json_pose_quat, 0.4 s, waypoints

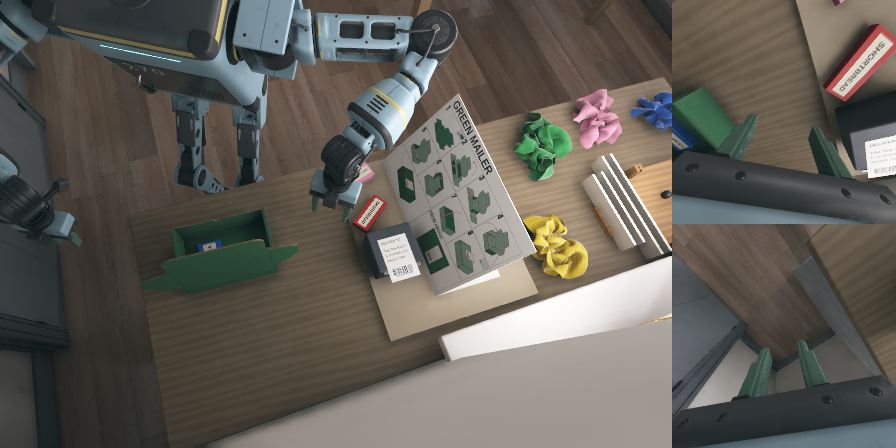R 506 -158 110, 7 -1 -100, -6 100 -2, 34. L 302 441 125, 20 -4 -98, 13 99 -1, 68. Base. Camera 712 471 1095, -37 -1 -93, -19 98 7
{"right": {"position": [0.506, -0.158, 0.110], "rotation": [0.036, -0.031, 0.999, -0.007], "gripper": 0.034}, "left": {"position": [0.302, 0.441, 0.125], "rotation": [0.099, 0.066, 0.993, -0.012], "gripper": 0.068}, "base": [0.000, 0.000, 0.000]}

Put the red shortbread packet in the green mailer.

{"right": {"position": [0.507, -0.158, 0.110]}, "left": {"position": [0.241, 0.553, 0.087], "rotation": [0.106, 0.211, 0.971, -0.021]}}
